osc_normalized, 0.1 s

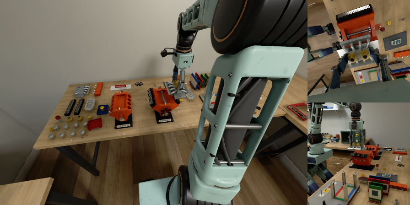R 486 -78 1012, -1 0 -100, 100 1 -1, 79. Base. Camera 0 123 1392, 70 -11 -71, -15 -99 0

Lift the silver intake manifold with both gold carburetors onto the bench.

[-0.038, -0.151, -0.069, 0.000, 0.000, 0.000, -0.03, 0.000, 0.000, 0.000]
